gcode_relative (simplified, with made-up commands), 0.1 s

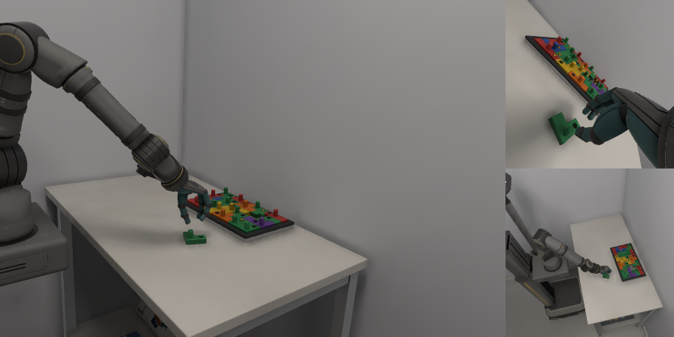R 441 -194 66, 9 0 -100, 100 -1 9, 23, tips 13 22 104, 20 57 105, 6 57 105. Base. Camera -58 -972 435, 64 73 -25, 76 -64 7

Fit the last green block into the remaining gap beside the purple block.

G91 G1 X-0.7 Y-0.1 Z-2.4 A-0.1 B0.1 C-0.2 S22.8
